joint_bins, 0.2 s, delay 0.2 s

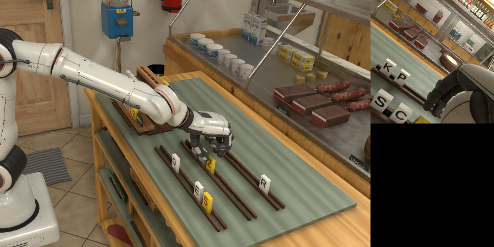R joints 29 4 107 39 36 -72, 654 -196 93, 24 0 -97, 97 2 24, 24, tips 21 44 176, 34 89 178, 9 89 178, -14 57 93, -30 55 84. Torso joints 345. Base. Camera 86 -1033 784, 42 75 -51, 89 -45 6

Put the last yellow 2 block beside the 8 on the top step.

128 129 130 133 125 123 27 128 130 128 128 126 128 128 126 128 128 128 128 128 128 128 128 128 128 128
